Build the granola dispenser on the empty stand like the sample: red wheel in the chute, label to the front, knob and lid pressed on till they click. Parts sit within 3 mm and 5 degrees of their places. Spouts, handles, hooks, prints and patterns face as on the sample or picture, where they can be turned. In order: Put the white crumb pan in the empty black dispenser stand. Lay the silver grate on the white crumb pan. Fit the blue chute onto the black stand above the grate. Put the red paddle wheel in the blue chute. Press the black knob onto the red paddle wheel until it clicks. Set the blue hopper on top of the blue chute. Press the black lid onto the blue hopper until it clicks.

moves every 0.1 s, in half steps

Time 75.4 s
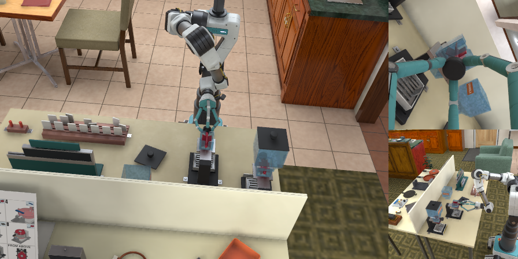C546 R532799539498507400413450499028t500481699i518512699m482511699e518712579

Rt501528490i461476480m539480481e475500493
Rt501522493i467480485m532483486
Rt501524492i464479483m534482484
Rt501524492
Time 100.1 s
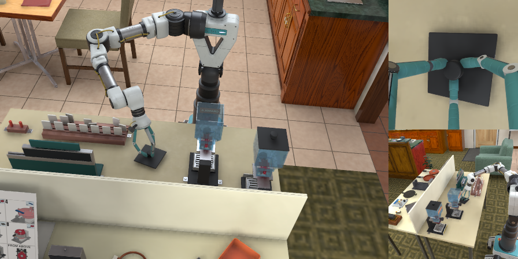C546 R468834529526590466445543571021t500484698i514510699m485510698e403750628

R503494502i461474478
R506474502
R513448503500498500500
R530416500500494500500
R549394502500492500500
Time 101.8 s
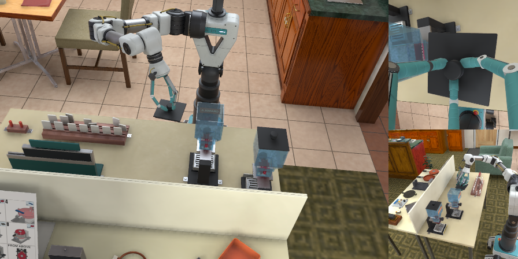C546 R491760533531591471432542559021t500484698i514510699m485510698e412724614

R578384504502486501500e552440452
R602410498500484500500e562450442
R623450491499484502500e571462434
R632484485499484502500e575474432
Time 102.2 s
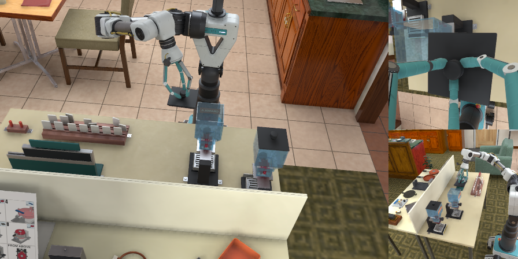C546 R503745533532591474427542554021t500484698i515509699m486509698e422714605

R621506480499488502500e570486438
R599512475500490500500
R563508483
hold
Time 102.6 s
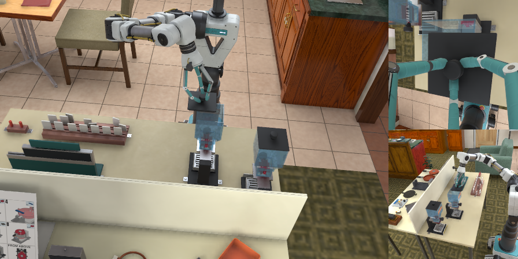C546 R524746529533591477423541549021t500484698i515509699m486509698e433712595

R510498500
hold
hold
hold
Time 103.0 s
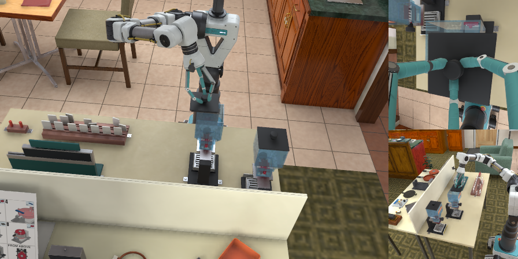C546 R525746529534591476423541549021t500484698i515509699m486509698e434712595

R513498490i461472477m538475478
R525502477500502500500
R537508465
R540512465502504501500
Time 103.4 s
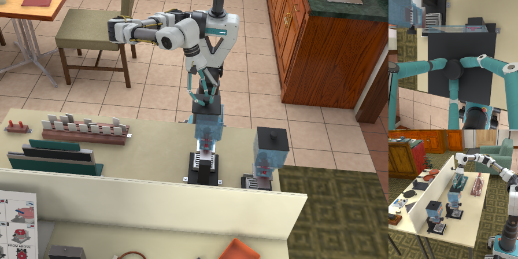C546 R527747525534591476423541549021t500484698i515509699m486509698e437712592

R529518475
R518522486499502502500
R508524496
R503522500
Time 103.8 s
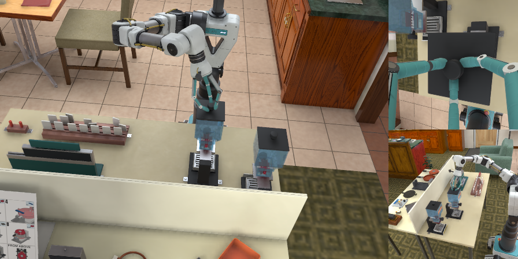C546 R531751522533591476423540550021t500484698i515509699m486509698e441713590

hold
R503506502
hold
hold
hold
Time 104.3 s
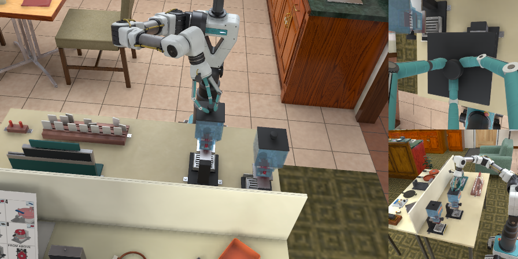C546 R531752522533591476424541550020t500483698i515508698m486509698e440714590

R502512501
R502522501
R502532501
R503538500i461475479m536477480
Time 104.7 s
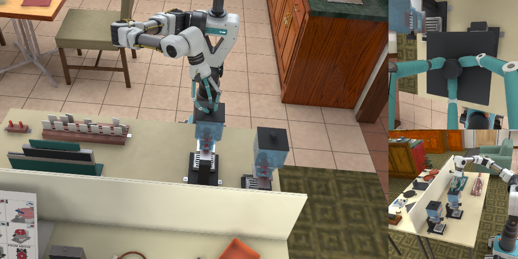C546 R531752522533591475424542550020t500481698i515506697m486506696e439715590

R504544498t500534486i459479479m537480481
R506546499
R507544498
hold
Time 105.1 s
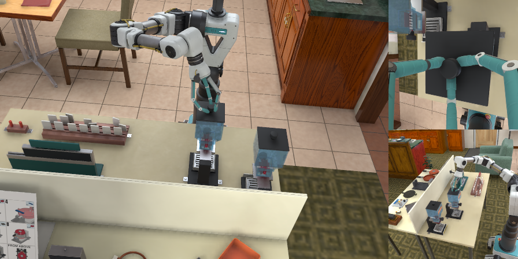C546 R531753522534590474424543549020t500480698i515503696m487504695e439716590

Rt500536486i460482481m536483483
hold
hold
R505524496
R505510496
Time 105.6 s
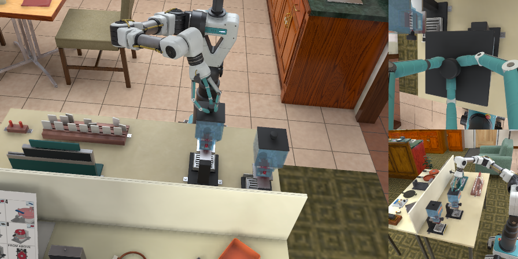C546 R531753522534590474424543549020t500480698i515503696m487504695e439716590

R505498496
R506488499
R504486501
R503484502
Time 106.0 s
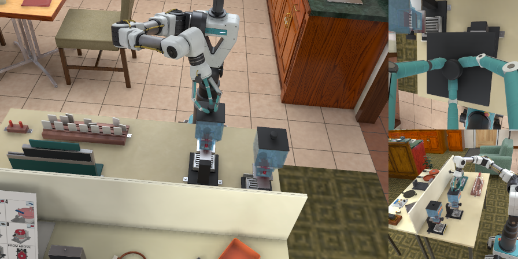C546 R531752521533591476424541550019t500483698i514507697m487507696e440715589

Rt500532487i461477479m536478481
hold
hold
hold
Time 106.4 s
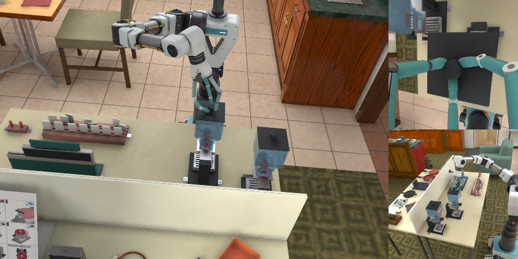C546 R531751521533591476423541550019t500483698i514507697m487507697e440714589

hold
hold
R502504504
R502510504
R502512504
